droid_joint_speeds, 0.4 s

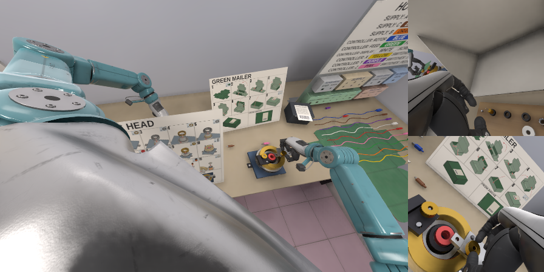R joints 41 21 -52 77 47 -53 -10, 519 -78 100, 0 -1 -100, 67 74 0, 9, tips 17 30 106, 18 65 107, 6 43 71. L joints 53 82 -92 81 135 -60 -120, 282 460 106, 0 0 -100, 4 100 0, 11, tips 17 -28 107, 18 -66 107, 6 -44 74. Torso joints 432. Base. Head 39 58. Camera 86 43 674, 41 33 -85, 63 -78 0

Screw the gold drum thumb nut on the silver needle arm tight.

[-0.19, -0.11, 0.13, 0.22, -0.82, -0.22, 1.02, 1.00, 0.001, 0.006, -0.001, 0.000, -0.004, -0.001, 0.000, 0.000, -0.003, 0.00, 0.00, 0.00, 0.00, 0.00, 0.00, 0.00, 0.88, 0.000, 0.000, 0.000, 0.000, 0.000, 0.000, 0.000, 0.000, 0.000, 0.000, 0.000, 0.000, 0.000, 0.00, 0.00]
